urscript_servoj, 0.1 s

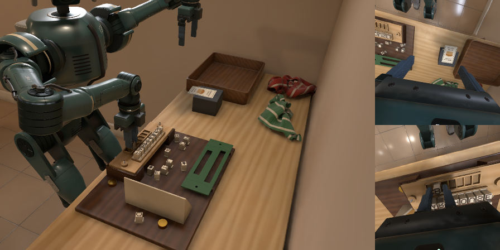R joints 97 38 -104 127 -92 79 -91, 332 -111 95, 0 0 -100, 0 100 0, 26. L joints 122 62 -87 112 -63 112 -124, 356 278 334, 0 0 -100, 0 100 0, 110. Torso joints 360. Base. Camera 781 -811 715, -29 78 -55, 92 38 6
servoj([1.6887, 0.6662, -1.8116, 2.2233, -1.6024, 1.3802, -1.5893]) # right
rq_move(194) # right
servoj([2.1293, 1.0895, -1.5255, 1.9612, -1.0998, 1.9563, -2.1697]) # left
rq_move(0) # left
set_torso([0.360])
set_base([0.000, 0.000, 0.0000])

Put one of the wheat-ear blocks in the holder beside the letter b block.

servoj([1.7137, 0.6663, -1.7831, 2.2007, -1.5554, 1.4036, -1.6433]) # right
servoj([2.1289, 1.0888, -1.5258, 1.9603, -1.1003, 1.9561, -2.1702]) # left
